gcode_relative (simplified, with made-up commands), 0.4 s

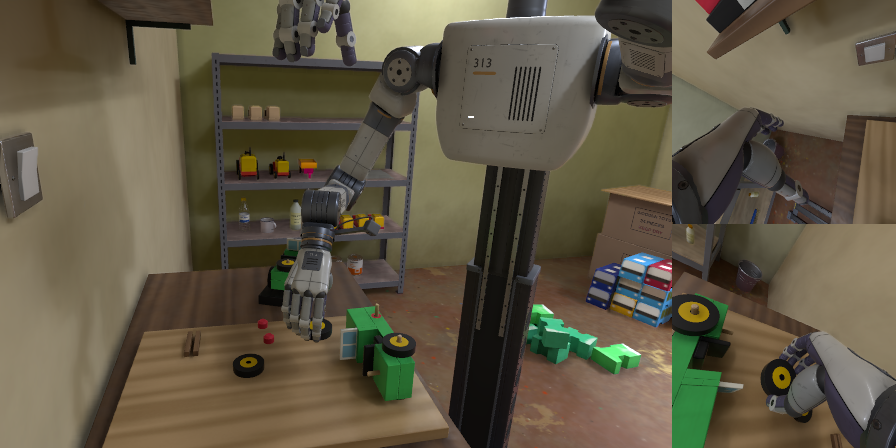R 435 -207 929, 0 0 -100, 91 42 0, 53, tips 15 12 125, 21 80 126, 4 79 125, -13 72 121, -28 75 109. L 620 -81 1386, 0 0 -100, -100 0 0, 96, tips 15 12 123, 21 -106 124, 4 -106 125, -13 -107 122, -28 -104 102. Base. Camera 1033 210 1351, -80 -51 -30, -55 84 3

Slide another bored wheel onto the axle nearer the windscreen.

T1 G91 G1 X-70.1 Y38.4 Z27.6 A0.1 B-0.3 C12.6 S38.5
